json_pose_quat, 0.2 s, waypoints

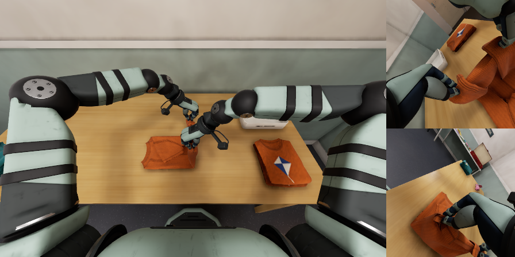R 383 11 191, 0 0 -100, -1 100 0, 0, tips 10 29 105, 16 41 105, 5 42 105, -11 39 102. L 531 10 190, 0 0 -100, -9 100 0, 0, tips 11 -29 105, 15 -42 105, 3 -42 104, -11 -39 103. Base. Head 0 52. Camera 130 0 634, 61 0 -79, 0 -100 0
{"right": {"position": [0.383, 0.011, 0.191], "rotation": [0.001, 0.007, -1.000, -0.001], "gripper": 0.000, "thumb": [0.010, 0.029, 0.105], "index": [0.016, 0.041, 0.105], "middle": [0.005, 0.042, 0.105], "ring": [-0.011, 0.039, 0.102]}, "left": {"position": [0.531, 0.010, 0.190], "rotation": [0.002, 0.044, -0.999, -0.001], "gripper": 0.000, "thumb": [0.011, -0.029, 0.105], "index": [0.015, -0.042, 0.105], "middle": [0.003, -0.042, 0.104], "ring": [-0.011, -0.039, 0.103]}, "base": [0.000, 0.000, 0.000], "head": [0.000, 0.908]}

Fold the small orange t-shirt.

{"right": {"position": [0.382, 0.043, 0.189], "rotation": [0.000, 0.007, -1.000, -0.002], "thumb": [0.015, 0.055, 0.094], "index": [0.016, 0.028, 0.099], "middle": [0.004, 0.035, 0.102], "ring": [-0.011, 0.038, 0.102]}, "left": {"position": [0.530, 0.042, 0.187], "rotation": [0.002, 0.043, -0.999, -0.002], "thumb": [0.015, -0.054, 0.094], "index": [0.016, -0.028, 0.099], "middle": [0.004, -0.037, 0.101], "ring": [-0.010, -0.039, 0.102]}}
